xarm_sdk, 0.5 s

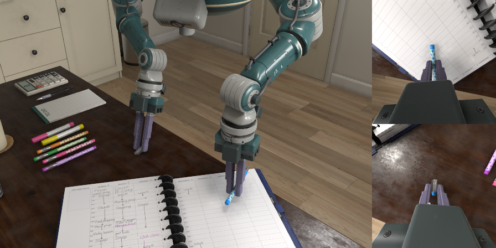R 371 105 16, 36 13 -92, 34 -94 0, 14. L 351 416 52, 0 0 -100, 34 -94 0, 8. Camera 833 803 595, -57 -63 -53, -74 68 -2
right.set_servo_cartesian([370.5, 104.7, 16.0, 179.9, -22.5, 20.1])
right.set_gripper_position(146)
left.set_servo_cartesian([351.1, 415.6, 51.8, 180.0, 0.1, 20.2])
left.set_gripper_position(86)

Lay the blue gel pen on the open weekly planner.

right.set_servo_cartesian([369.9, 104.0, 23.3, 180.0, -22.5, 20.0])
right.set_gripper_position(260)
left.set_servo_cartesian([350.3, 416.8, 39.8, 180.0, 0.0, 20.2])
left.set_gripper_position(0)
